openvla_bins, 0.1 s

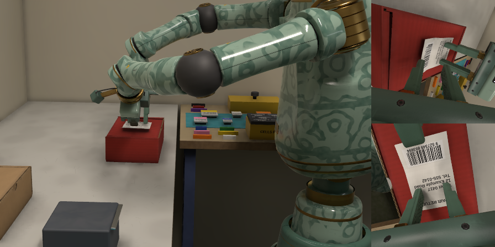R -138 -12 1552, -4 100 1, -100 -4 2, 34. L -138 -20 1458, 0 46 89, 4 -89 46, 30. Base. Camera 1260, 2 -97 -25

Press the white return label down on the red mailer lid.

128 125 125 128 128 128 79 128 123 110 128 128 126 147 128 128 128
